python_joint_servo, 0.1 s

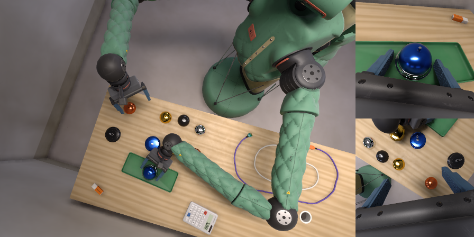R joints 87 20 -65 94 -82 92 -24, 763 116 237, -5 40 -91, 99 14 0, 110. L joints 92 61 -105 117 25 -83 -80, 821 408 19, 72 46 -53, 54 -84 0, 86. Torso joints 498. Camera 667 340 1037, -6 -14 -99, -94 33 1
right.servo_j([1.514, 0.348, -1.135, 1.632, -1.435, 1.600, -0.410])
right.gripper.move(0.110)
left.servo_j([1.598, 1.063, -1.827, 2.045, 0.439, -1.447, -1.394])
left.gripper.move(0.086)
torso.move(0.498)

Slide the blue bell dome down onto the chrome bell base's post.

left.servo_j([1.601, 1.063, -1.824, 2.047, 0.443, -1.450, -1.396])
left.gripper.move(0.093)
